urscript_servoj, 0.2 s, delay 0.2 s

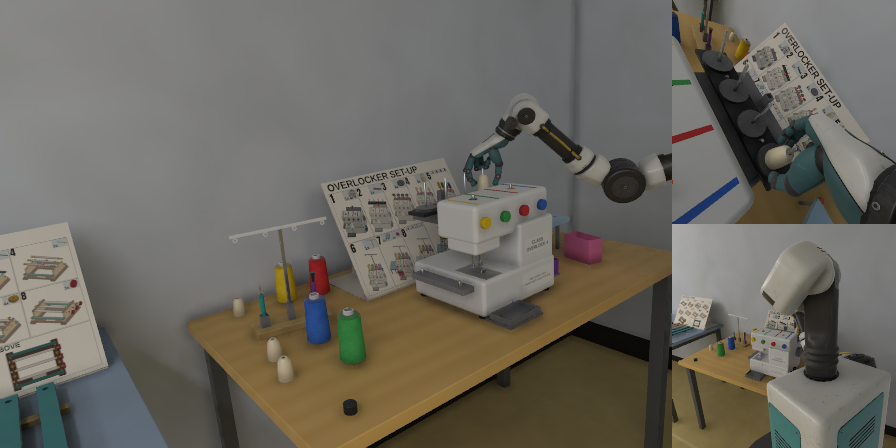R joints 71 25 71 3 -99 13, 640 -476 1001, 0 -2 -100, 87 -50 1, 44, tips 15 17 124, 24 76 125, 6 76 125, -10 41 66, -21 39 59. Torso joints 222. Base. Camera 1133 905 1277, -4 -97 -25, -99 7 -10
servoj([1.2476, 0.4285, 1.2417, 0.0515, -1.7268, 0.2202])
rq_move(139)
set_thumb([0.015, 0.017, 0.124])
set_index([0.024, 0.076, 0.125])
set_middle([0.006, 0.076, 0.125])
set_ring([-0.010, 0.041, 0.066])
set_little([-0.021, 0.039, 0.059])
set_torso([0.222])
set_base([0.000, 0.000, 0.0000])

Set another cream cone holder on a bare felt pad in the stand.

servoj([1.3385, 0.4154, 1.1928, 0.0212, -1.7618, 0.1906])
rq_move(151)
set_thumb([0.015, 0.023, 0.124])
set_index([0.023, 0.074, 0.125])
set_middle([0.006, 0.074, 0.125])
set_base([0.000, 0.000, -0.0002])
